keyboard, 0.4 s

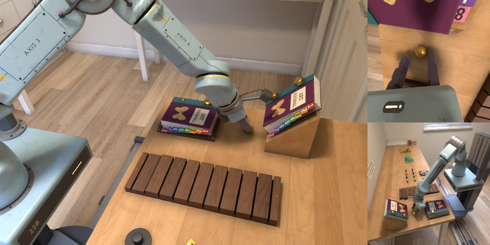R 142 570 617, 50 86 4, 5 1 -100, 42. Base. Camera 611, -4 66 75, 100 6 0

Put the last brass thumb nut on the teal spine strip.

> d7 f18 w4
